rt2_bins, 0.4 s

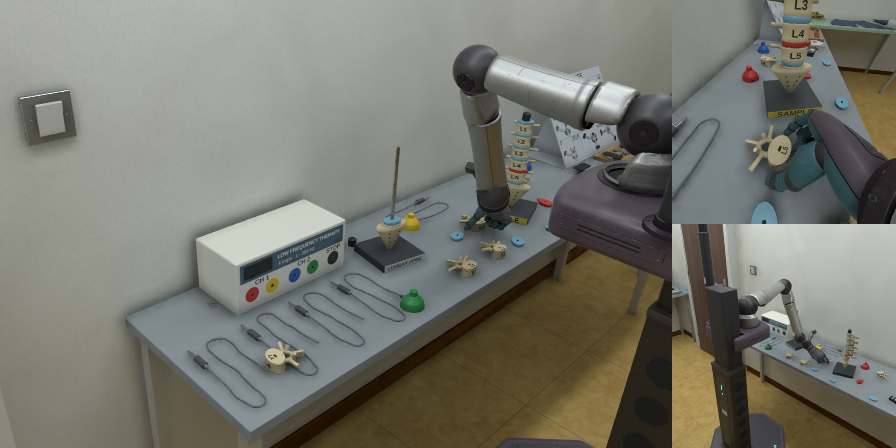R 513 -236 20, 53 -9 -84, -17 -98 0, 45, tips 16 6 125, 15 88 125, 6 44 74, -10 40 66, -22 39 60. Base. Camera -314 1163 817, 62 -63 -46, -70 -72 4

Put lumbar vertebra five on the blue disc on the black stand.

0 128 128 128 128 128 128 169 128 137 128 128 118 128 128 128 128 128 128 128 128 128 128 128 128 128
